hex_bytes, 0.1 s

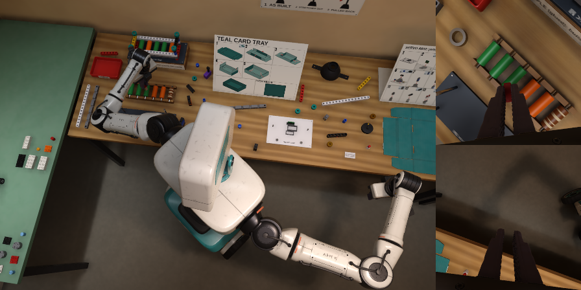R 546 1286 197, 0 100 0, -99 0 -10, 16. L -421 1418 767, -21 98 3, 71 13 69, 11. Base. Camera 1524, -4 95 30, 100 4 0

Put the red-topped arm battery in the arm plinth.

800800800800800800E086E98C57AA7C37D0924FF5800800800
